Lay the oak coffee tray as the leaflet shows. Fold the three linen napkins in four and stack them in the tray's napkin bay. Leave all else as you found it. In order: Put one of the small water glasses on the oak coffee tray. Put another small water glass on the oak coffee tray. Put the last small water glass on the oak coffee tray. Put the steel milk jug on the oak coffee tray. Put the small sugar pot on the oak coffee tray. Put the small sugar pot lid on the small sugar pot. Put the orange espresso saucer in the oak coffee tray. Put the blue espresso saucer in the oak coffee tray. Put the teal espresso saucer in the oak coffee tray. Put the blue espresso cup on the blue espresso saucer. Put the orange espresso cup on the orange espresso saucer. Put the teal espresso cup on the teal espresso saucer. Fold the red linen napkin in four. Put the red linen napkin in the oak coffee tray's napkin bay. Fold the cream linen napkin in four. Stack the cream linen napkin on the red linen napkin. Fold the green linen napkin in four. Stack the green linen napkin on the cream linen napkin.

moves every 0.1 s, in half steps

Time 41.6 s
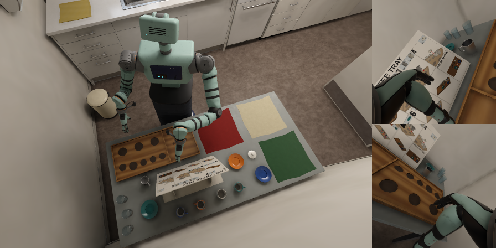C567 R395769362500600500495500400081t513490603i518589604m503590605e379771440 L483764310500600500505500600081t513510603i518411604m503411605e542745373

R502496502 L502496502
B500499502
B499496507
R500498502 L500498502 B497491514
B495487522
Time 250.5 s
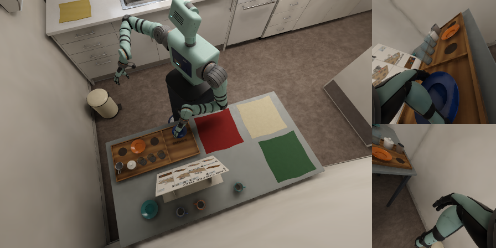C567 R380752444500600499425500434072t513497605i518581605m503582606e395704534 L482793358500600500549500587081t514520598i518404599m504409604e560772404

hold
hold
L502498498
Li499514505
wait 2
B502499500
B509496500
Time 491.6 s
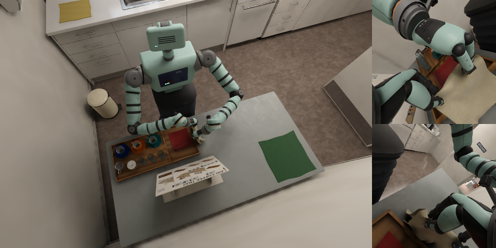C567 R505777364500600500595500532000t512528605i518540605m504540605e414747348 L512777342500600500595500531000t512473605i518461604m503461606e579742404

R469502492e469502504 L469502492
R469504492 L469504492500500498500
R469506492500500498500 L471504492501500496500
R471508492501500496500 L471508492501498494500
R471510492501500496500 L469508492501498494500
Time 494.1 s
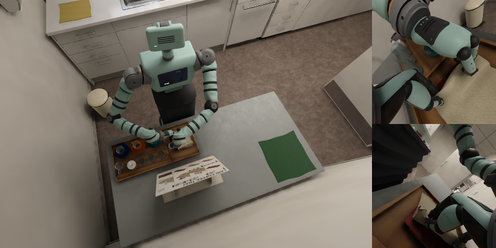C567 R469796351524597507592475531000t512528605i518540605m504540605e374754371 L476796330531594511589467530000t512474605i518462604m503461605e536739381

R492504499 L494506499500500498500
R498502502
R500498502500500500500
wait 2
R501498504
hold
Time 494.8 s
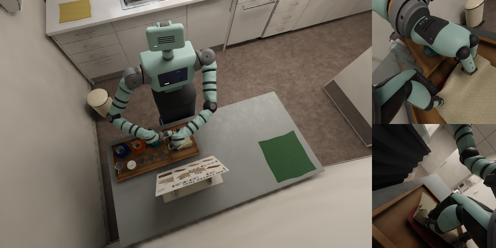C567 R468797351524597508592474531000t512528605i518540605m504540605e373754372 L475797330532594511589466530000t512474605i518462604m503461605e534739381

hold
L504496503
hold
L504498503
hold
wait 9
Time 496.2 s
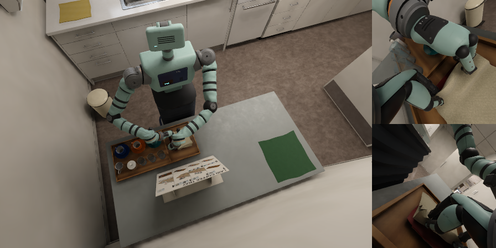C567 R468797351524597508592474531000t512528605i518540605m504540605e373755372 L476797330532594511589466530000t512474605i518462604m503461605e534739381

R496496499 L498496502498502500500
R490496498 L494496501
R488498500 L494498501
R488500498 L494498501
R490500498 L494498501
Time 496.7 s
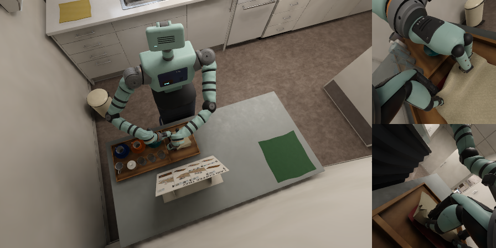C567 R465797350524597508592474531000t512528605i518540605m504540606e372754373 L474797329532594510589466530000t512474605i518462604m503461605e533739380

R494500501
L500496502
Rm501490494
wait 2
R500496502502500498500t503526489i498485492m501492495 Lt504473489i497514492m501507495
R500496502502502500500t502513495i499497498m501502498 L502496502t502485495i499502498m500497498
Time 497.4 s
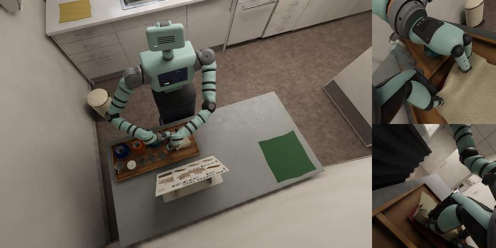C567 R465797350525596509591474531000t512528605i518540605m503540605e371754373 L473797329532594510589466530000t512474605i518461604m503462605e532739380

R500496502t501499499i500513501m501511499 L500494500t501499499i500486502m500488501
R500494502500500502500t501493500i500516501m500515500 L500494500500500502500t500505500i500484502m500485501
R500494502497500504500t501491501i500517500m500515500 L500496502499500506500t500508501i499483500m500485500
R498496502497500507500t500492501i500509500m500509501 L499496504496500509500t500507501i499490500
R494496501495500513500t500497500i500503499m500503500 L496494501493500517500i500496499m500496499
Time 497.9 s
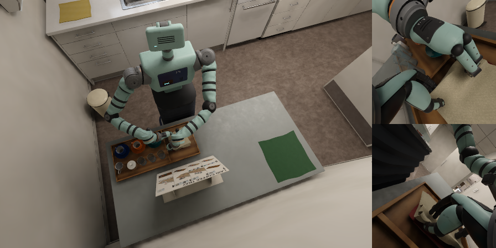C567 R464797350521597508593477530022t513523605i517557605m503557605e371752372 L473796329529595509591470530021t512477605i517443605m503444605e533740381

R490496498495500517500i500499500 L494496501492500523500m500499500
R490494498495500517500 L494496499494500523500i500501500
R492490499495500517500 L494492501494500523500i500501500
R496482501495498515500 L496482501492500521500
R500472502495500513500 L502472502493500517500
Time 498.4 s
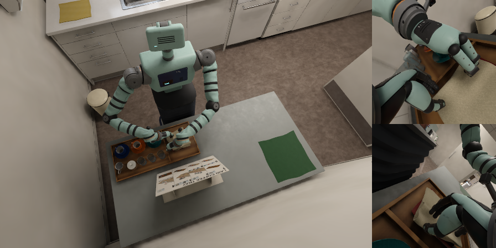C567 R461795349506600503595494531022t513522604i517557605m503557605e371747367 L470795328508600502595492531023t513478605i518443605m503443605e540745385

R506458503496504509500 L511458506495496513500
R510448502497508507500 L522450510498490510500
R510458500499516504500 L534458513499484506500
R509472498502524500500 L542472514500476502500
R509478496500528500500 L546480515500472500500
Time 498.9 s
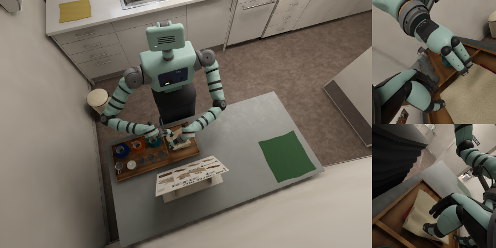C567 R462785348500600501598500519022t513522604i517557605m503557605e371741363 L477785330500600500590500543023t513478605i518443605m503443605e552745388

R509480496500528500500 L548480515500472500500e543506522
R507480495500528500500 L548480515500472500500
R509482496500528500500 L548482513500472500500
R513484494500528500500 L550484514502472500500
R518484493500528500500e513514496 L552486514502472500500
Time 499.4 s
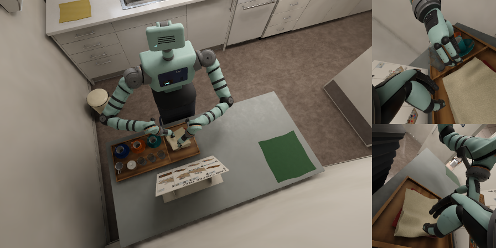C567 R465781346500600501600500492022t513522604i517557605m503557605e371740362 L490780333500600500575500566023t513478605i518443605m503443605e564746394

R524488490498528500500 L557488513500472500500
R533492488498528500500 L561494512500472500500
R537494487500530500500 L563494512500472500500
R538494485500530500500 L564496514500472498500
R538494485500528500500 L565496512500472498500
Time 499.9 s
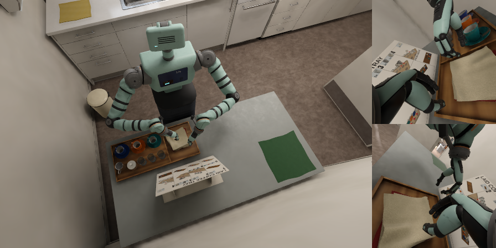C567 R473779342500600501594500465022t513522604i517557605m503557605e379746359 L507779336500600500554500584023t513478605i518443605m503443605e575746403

R535496486498528500500 L563496512500472500500
R535496486498528500500 L561496512500472500500
R535494486500528500500 L561494512500472500500
R536494484500528500500 L563494512500472500500
R536494484498528502500 L563496512500472498500
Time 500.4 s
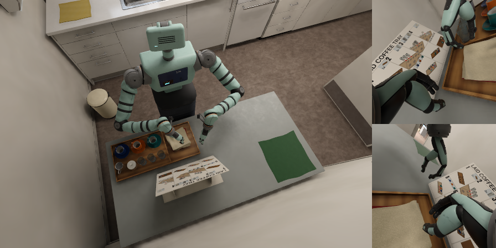C567 R483778337501600501581500441022t513522604i517557605m503557605e392750355 L524778339500600499530501596023t513478605i518443605m503443605e584745413

R535496486498528502500 L563496512502472498500
R535494486498528500500 L563494512500472500500
R535494486498528500500 L561496512500472500500
R535494486500528500500 L561494512500472498500
R536494484500528500500 L561494512500472498500
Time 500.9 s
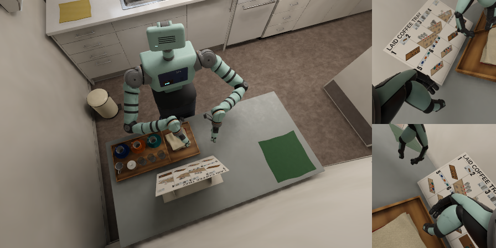C567 R494778332500600501561501421022t513522604i517557605m503557605e407753353 L542777342500600500503500600023t513478605i518443605m503443605e590742422

R536494484498528500500 L561494512500472500500
R533494486498528500500 L561496512500472500500
R533494486498528500500 L559496511500472498500
R529496487500524500500 L551496510500476498500e508498522
R524496490500520500500 L543494508500480498500
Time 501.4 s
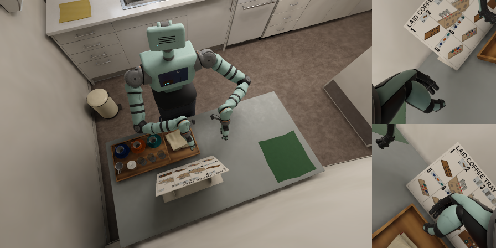C567 R503777328500600501539501408022t513522604i517557605m503557605e422753353 L559777344500600500477500597023t513478605i518443605m503443605e594740429

R516496493498514500500 L529496508500484500500
R509496496498510500500 L519496506500490500500
R504496499
L500496502
hold
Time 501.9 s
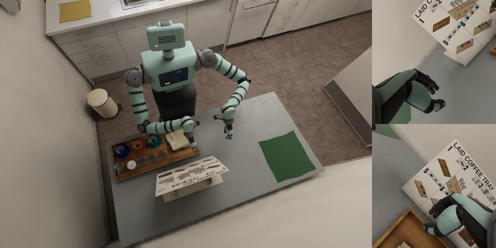C567 R506777326500600501531501405022t513522604i517557605m503557605e427753354 L564777345500600500469500595023t513478605i518443605m503443605e595739432

hold
hold
hold
L494496499
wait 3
B500501500
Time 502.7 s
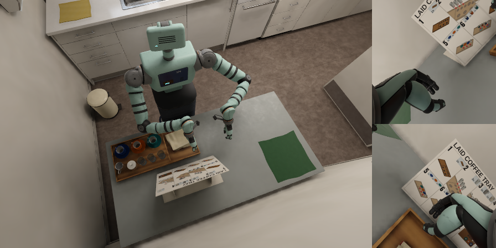C567 R506777326500600501531501405022t513522604i517557605m503557605e427753354 L564776345500600500469500595023t513478605i518443605m503443605e595739431

B500507500
B500515500
B500523501
L507500505 B500531501
B501538501
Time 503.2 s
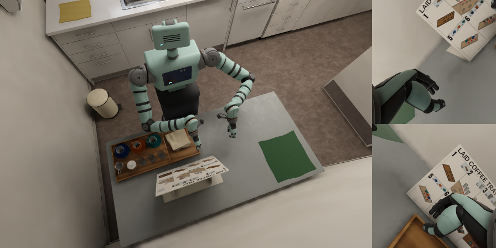C567 R515777329500600501532501405022t513522604i517557605m503557605e437753357 L572776348500600500469500595023t513478605i518443605m503443605e605739435

B501545501
B500551501
B500556501
L501496504498498500500 B500560501
B500564501
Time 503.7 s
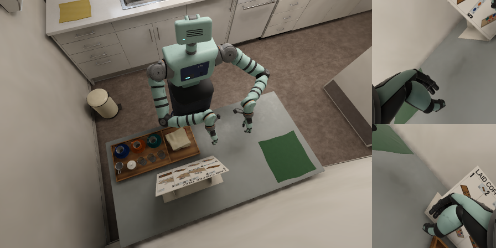C567 R544777338500600501532501405022t513522604i517557605m503557605e464753365 L601776358500600500468500595023t513478605i518443605m503443605e632739444

L502498502500500500500 B501567502
B501569502
B500570502
B500569501
B501568501
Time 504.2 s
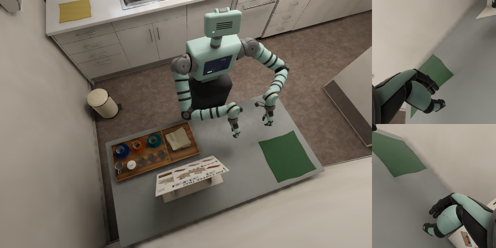C567 R581777351500600501532501405022t513522604i517557605m503557605e501753377 L638777370500600500468500595023t513478605i518443605m503443605e668739456

B501566502
B500562502
B500558501
R494496501 B500553501
B500547501
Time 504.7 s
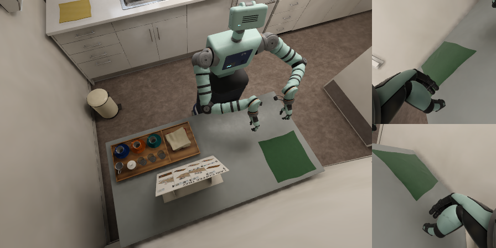C567 R614777362499600501533501406022t513522604i517557605m503557605e533753387 L671777381500600500467500594023t513478605i518443605m503443605e700740468

B501541501
B501534501
B500526501
B500518500
B500510500
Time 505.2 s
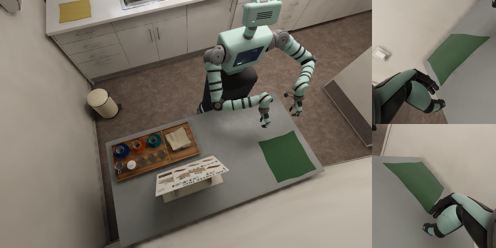C567 R630777367499600501533501406022t513522604i517557605m503557605e549753393 L687777387500600500467500594023t513478605i518443605m503443605e716740473

hold
hold
hold
hold
hold
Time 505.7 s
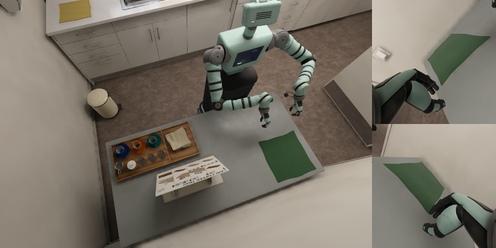C567 R630777367500600501533501406022t513522604i517557605m503557605e551753393 L687776387500600500467500594023t513478605i518443605m503443605e717739474

hold
hold
hold
hold
R499504494t500494500i500506500m500505500 L499504494t500505500i500495500m500495500
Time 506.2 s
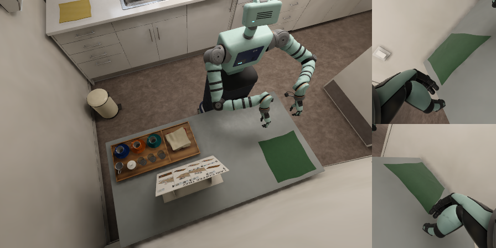C567 R631777367500600501533501406022t513522604i517557605m503557605e550753393 L687777387500600500467500594023t513478605i518443605m503443605e717739474

R501512486t500489500i500511500m500511500 L501512484t500510500i500489500m500489500
R503520476502502500500t500484500i500516500m500516500 L503520474502502500500t500515500i500484500m500484500
R504526468t500482500i500517500m500518500 L502526466t500518500i500482500m500482500
R505532462502502500500m500512500 L504532458504502501500
R504536458502504500500 L505536454504504501500
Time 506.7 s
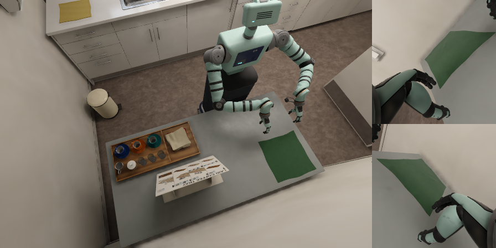C567 R632784360499600502532503405061t513503604i518576606m503576605e551752392 L689784379500600503468497595061t513497605i518424605m503424605e713743468

R506536458502504500500 L505536454
R505538460502502500500m500501500 L504536456502502500500
R505540464502502498500 L505540460502502500500
R504540468 L505540464500502500500
R503538476 L503540474
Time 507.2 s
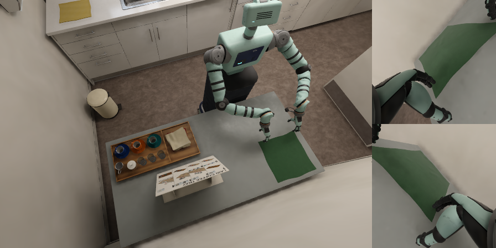C567 R634796349498600505529505405066t513500604i517578605m503579605e556750392 L691795367499600506471494595066t513500605i518422605m503421605e707746458

R503534484 L501534484
R501524492 L501526492
R501516496500500500500 L501518496
R498508498 L500508498
hold
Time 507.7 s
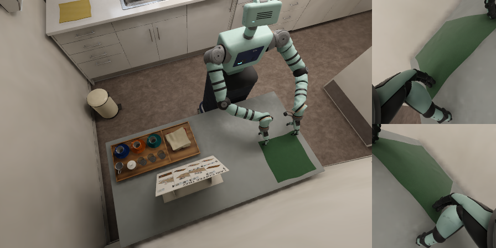C567 R635803346498600505529506405066t513500604i517578605m503579605e559750393 L692803364499600505471495595066t513500605i518422605m503421605e704749456

hold
hold
R497498504 L498498502
R497502504 L498502502
R498504502 L497506504
R498504502 L497506504
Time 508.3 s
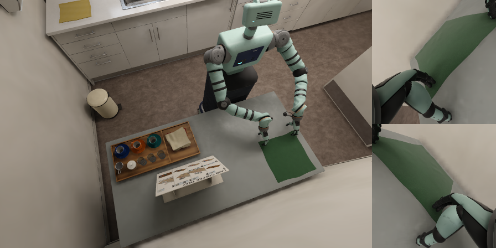C567 R635804346499600505529505405066t513500604i517578605m503578605e558750393 L692804364499600505471495595066t513500605i518422605m503421605e703749456

R498504502
L498504502
Lm501501501
L498502502m501502501
hold
Ri500501500m500500501
L498502502
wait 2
R497502506m500500501 L497502506m500502501
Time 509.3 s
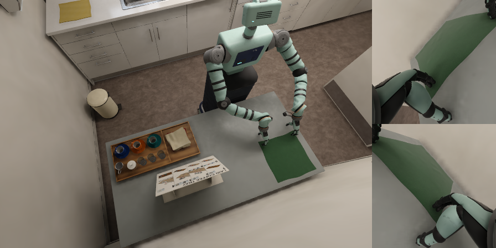C567 R635804346499600504529504405067t513500604i517579605m503579605e559750393 L692804364499600504471496595066t513500605i518421605m504421605e703749456

R496500511 L494502511
R492502519 L492500519
R489502526 L491500527
R488500532 L490500533
R487500536m500497501 L487500536
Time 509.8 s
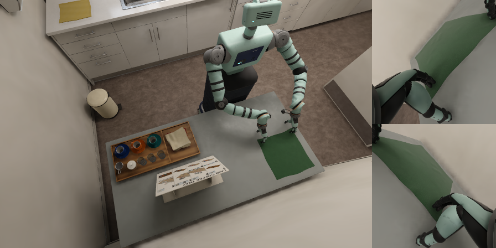C567 R633804352499600504530504405068t513500604i517579605m503580605e555753394 L690804370499600504471496596066t513500605i518421605m503421605e705750461

R485500538 L487500538
R484500540m500497501 L486500540
R485500538 L486500540
R485500538 L487500538
R487500538 L487500538
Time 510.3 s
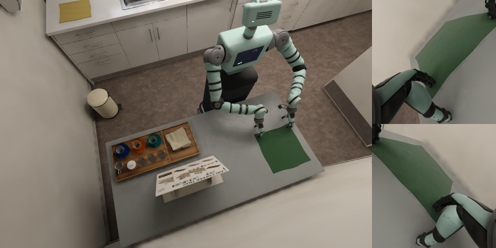C567 R629804362499600504530504405067t513500604i517579605m503579606e550759398 L686804380499600504471496596066t513500605i518421605m503422606e708752469

R487500538m501498500 L487498538
R485500538 L486500540
R484500540 L486500540
R486500540m500499499 L485498538
R487500538 L487498538
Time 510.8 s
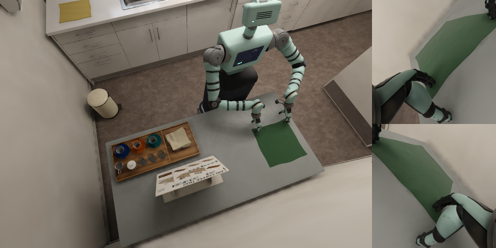C567 R626804372499600504529505405066t513500604i517579605m504577605e546764402 L683804390499600504471496596066t513500605i518421605m503422606e709753477

R487500538 L487500538
R487500538 L485500538
R487500538m499500500 L487500538
R487500538m499501500 L487500538
R485500536m499501501 L487500538
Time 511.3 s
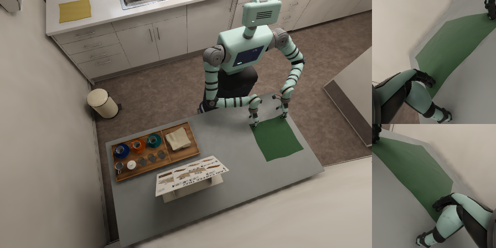C567 R623804383499600505530505405067t513500604i517579605m503578605e542768408 L680804400499600504471496596066t513500605i518421605m503422606e710754485

R485500536 L487500538m500500499
R487500534i500499500 L487500534
R490500531 L489500528
R491500525 L492498523
R492500519 L493498517m500501501
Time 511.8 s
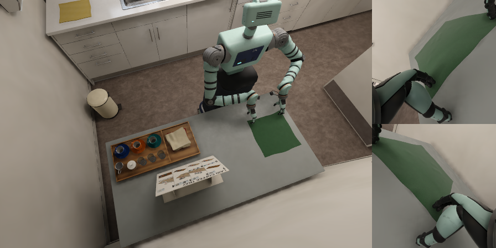C567 R620804390499600504530505405067t513500604i517578605m503580605e540772413 L677804408499600504471495595066t513500605i518421605m503421604e711754491

R494500511m501498500 L496500511
Rm501497500
hold
R498500502 L498500502
Rm500498501
R498496502 L498496502
R498488500 L498488500m500502501
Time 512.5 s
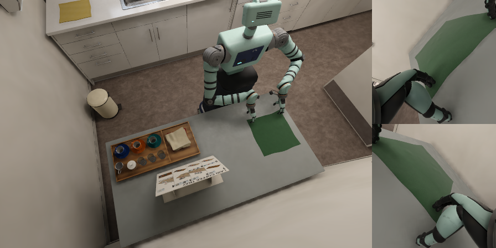C567 R620804391498600505529505405066t513500604i517578605m504578606e540773415 L677804409499600505471495595066t513500605i518421605m503421605e711754492

R499480496498502500500 L501478496500500502500
R501474492m500501500 L501472492m500499500
R503476482498500500500 L503476482
R506484469m500502499 L506484469498500500500
R508492459498500498500e506480469 L510492459
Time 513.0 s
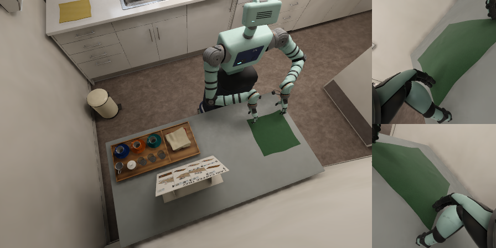C567 R621799387499600504529504404066t513500604i517578605m504578606e542771413 L678799405498600504471496596066t513500605i518421605m503421606e712752489

R511494455e506478467 L511496455498500500500
R511496455498500500500e508478471 L511496455
R509496455e509480473 L511494455
R508496457498500500500e509480475 L512494458496500497500
R510496457496500497500e509480475 L510496457
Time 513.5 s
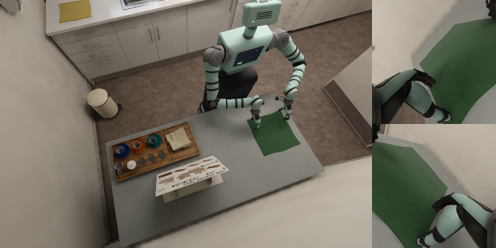C567 R624799374499600503529503404067t513500604i517578605m504579605e544766405 L682798392499600503471497596066t513500605i518421605m503421605e710752479

R511494455e511478476 L510496457
R511496455e512480478 L510496457498500500500
R511496455498500500500e512480478 L511496455496500499500
R508496457e512478478 L511496455
R508498457 L510498457
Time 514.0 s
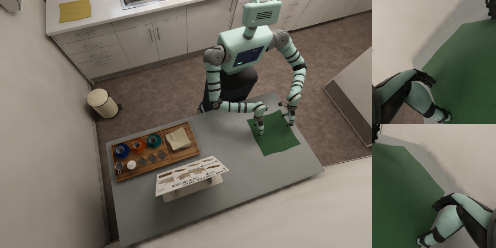C567 R628798361499600501529501404067t513500604i517578605m504579605e548760398 L685798379499600501471498596066t513500605i518421605m503421605e708752470

R510500459496500497500 L511502461
R508508469 L508508469496500499500
R504516480 L504516480
R502518490 L500518490
R499514496 L501514494
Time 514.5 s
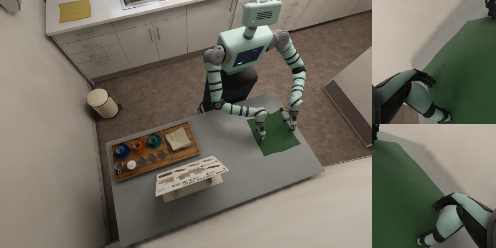C567 R630802353500600500529500404067t513500604i517578605m504579605e551757396 L687802371499600500471500596066t513500605i518421605m503421605e705753464

R498510498 L500508498
hold
hold
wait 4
L500496502
hold
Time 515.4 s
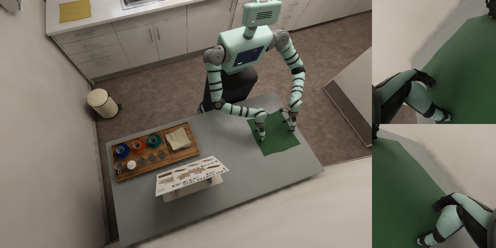C567 R630804352500600499529499404067t513500604i517578605m504579605e551757397 L688804371499600500471500596066t513500605i518421605m503421605e705753464

hold
hold
R498498502 L498498500
R498502502 L498502500
R498502502 L498504502
R498500502 L497506504
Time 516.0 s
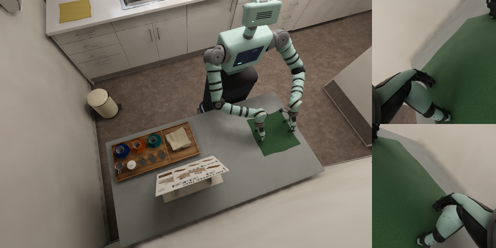C567 R630804353500600499529499404067t513500604i517578605m504579605e551757397 L688804371500600499471501596066t513500605i518421605m503421605e704753464

R498500502
R500502500 Lm500501500
hold
hold
Rm500500501 Lm501501501
R498502502
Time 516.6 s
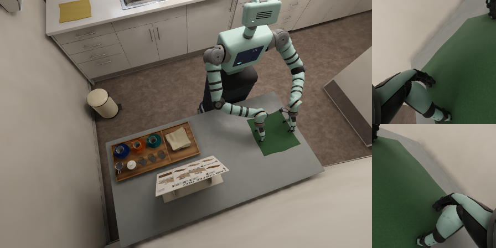C567 R630804352500600499529499404067t513499604i517578605m503579605e551757397 L688804371500600499471501596066t512500605i518421605m503421605e704753464

Rt500501501 Lm501502501
hold
Rt500501501
Rt500501500
Rt500499500
Rt500508500i500494500m500497500 Lt500496500i500506500m500506501
R497502504t501518500i500488500m500493500 L497504506
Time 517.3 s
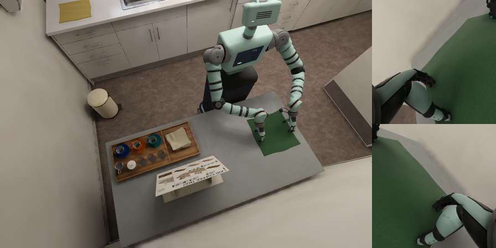C567 R630804353500600499529499404066t513500605i517577605m503579605e551757397 L688804371500600499471501596066t512500605i518422605m503421605e704753464

R497502506t501529498i500482499m500489499 L497504507m500505500
R497504507t502528497i500483499m500489499 L497504507t500496500i500505500m500505500
R497504506t502525494i500484497m500487498 L497504507t500496500i500505500m500505500
R497502506t502521493i500483496m500484498 L499504508t500496500i500505500m500505500
R497500506t499494502i500500501m500499501 L499504508502500500500t500496500i500505500m500505500
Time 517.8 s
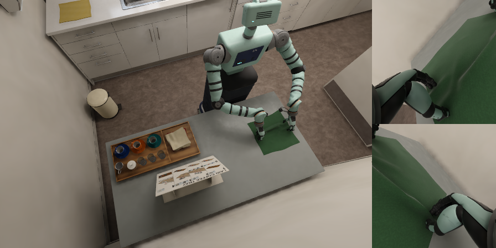C567 R630805354500600500529499404011t514534600i517553603m504561603e551758397 L687804372500600499471501596053t512494605i518431605m503427605e705754465

R497500507t498492504i500502502m500498502 L496504509t500496500i500505500m500505500
R497500507i500502502m500499502 L496502509t500496500i500505500m500505501
R497502507t499498501i500499501 L498504510t501496500i500505500m500505501
R497504506t500501501i500497501m500496501 L499504508t500496500i500505500m500504500
R497504506t500502501i500497501m500496501 L497504507t500496500i500505500m500505500
